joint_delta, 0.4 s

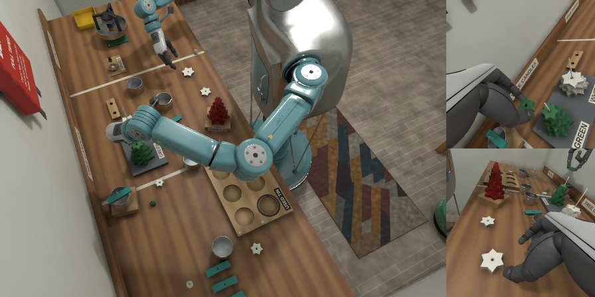R joints 71 52 -61 94 114 -79 -31, 445 -190 76, -44 12 -89, 27 96 0, 33, tips 15 14 124, 15 80 125, 6 44 75. L joints 98 46 -74 82 85 -65 21, 641 220 188, -7 -20 -98, -95 32 0, 10, tips 15 -29 124, 15 -62 125, 7 -45 63. Torso joints 222. Base. Camera 473 770 1017, -11 -47 -87, -97 24 0

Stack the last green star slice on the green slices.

R463527497571482542515499t500500500i500501500m500500500 L492490493527473509546490t501489497i501510497m500500500 B500500500
